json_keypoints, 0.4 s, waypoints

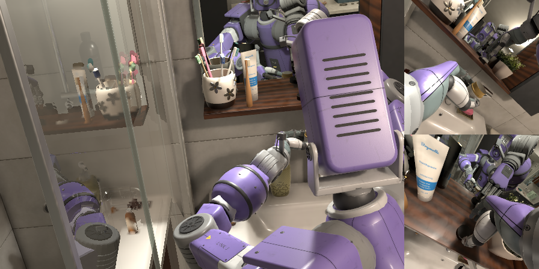R 554 -508 424, 0 0 -100, 71 -71 0, 53, tips 15 13 125, 21 80 126, 4 81 126, -12 81 122. L 433 -371 316, -37 -91 -18, -93 38 0, 35, tips 15 -21 124, 21 -71 125, 4 -72 125, -12 -65 122. Camera -292 635 938, 69 -58 -42, -68 -72 -12
{"right": {"points": [554.1, -508.5, 543.9, 528.8, -482.3, 423.9, 580.1, -533.6, 423.8], "thumb": [14.7, 12.8, 124.7], "index": [21.4, 79.9, 125.6], "middle": [3.9, 80.7, 125.7], "ring": [-12.4, 81.0, 121.8]}, "left": {"points": [477.7, -261.2, 337.1, 407.6, -360.3, 316.1, 458.8, -381.1, 316.2], "thumb": [14.7, -21.3, 124.0], "index": [20.6, -71.1, 125.5], "middle": [4.1, -72.1, 125.3], "ring": [-12.3, -65.3, 121.6]}}

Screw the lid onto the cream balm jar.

{"right": {"points": [555.1, -509.0, 508.7, 529.6, -481.8, 388.6, 582.7, -535.0, 388.8], "thumb": [14.5, 12.0, 124.7], "index": [21.4, 81.9, 125.6], "middle": [3.9, 82.7, 125.7], "ring": [-12.5, 83.0, 121.8]}, "left": {"points": [477.9, -261.1, 337.1, 414.5, -362.9, 316.1, 452.5, -378.3, 316.1], "thumb": [19.1, -58.7, 109.8], "index": [20.1, -47.6, 118.3], "middle": [4.0, -58.8, 121.1], "ring": [-12.3, -65.4, 121.6]}}
